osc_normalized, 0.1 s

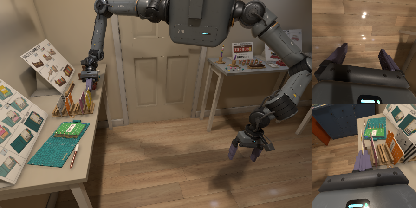R 405 -499 882, 75 51 -42, 57 -82 0, 2. L 413 355 746, 15 -5 -99, 42 -90 11, 94. Base. Camera 1033 215 1361, -76 -35 -55, -42 91 1

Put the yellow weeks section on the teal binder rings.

[0.018, 0.007, 0.055, 0.064, -0.016, -0.068, 1.00, 0.000, 0.000, 0.000, 0.000, 0.000, 0.000, -1.00, 0.000, 0.000, 0.000]
